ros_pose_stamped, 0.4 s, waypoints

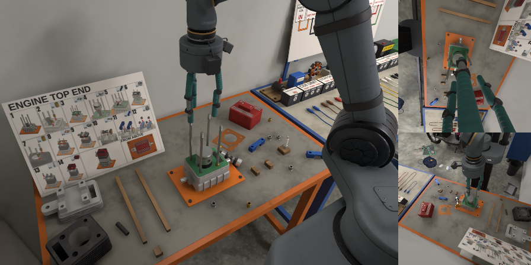R 530 85 273, 0 0 -100, 59 81 0, 66. Base. Camera 35 383 684, 65 -39 -65, -50 -86 2
pose: {position: {x: 0.5304, y: 0.0847, z: 0.2728}, orientation: {x: 0.309, y: 0.951, z: -0.001, w: 0.001}}
gripper: {position: 0.0655}
base: {forward: 0.0000, left: 0.0000, turn_left: 0.000}

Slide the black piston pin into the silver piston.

pose: {position: {x: 0.5098, y: 0.1514, z: 0.2763}, orientation: {x: 0.614, y: 0.789, z: 0.005, w: 0.004}}
gripper: {position: 0.0240}
base: {forward: 0.0000, left: -0.0001, turn_left: 0.000}
